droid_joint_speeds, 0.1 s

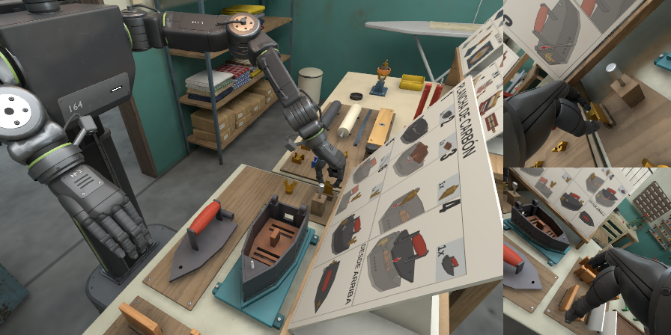R joints 122 70 -125 134 -121 65 -108, 454 -244 205, 0 0 -100, 100 -1 0, 81, tips 13 -10 103, 18 89 104, 3 90 105, -11 90 102, -24 88 86. L joints 88 29 -120 68 64 -35 61, 675 195 43, 0 0 -100, -100 1 0, 13, tips 13 -22 105, 13 -57 105, 6 -37 62, -8 -34 55, -18 -33 50. Torso joints 725. Base. Camera 773 -391 533, -39 69 -61, 88 47 -4

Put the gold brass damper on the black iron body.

[0.00, 0.00, 0.00, 0.00, 0.00, 0.00, 0.00, 0.00, 0.000, 0.000, 0.000, 0.000, 0.000, 0.000, 0.000, 0.000, 0.000, 0.000, 0.000, 0.000, 0.000, 0.000, 0.000, 0.00, 0.00, 0.00, 0.00, 0.00, 0.00, 0.00, 0.91, -0.001, -0.030, 0.000, 0.001, 0.024, 0.000, 0.000, 0.000, 0.000, 0.000, 0.000, 0.000, 0.000, 0.000, 0.000, 0.000, 0.000, 0.000, 0.00]
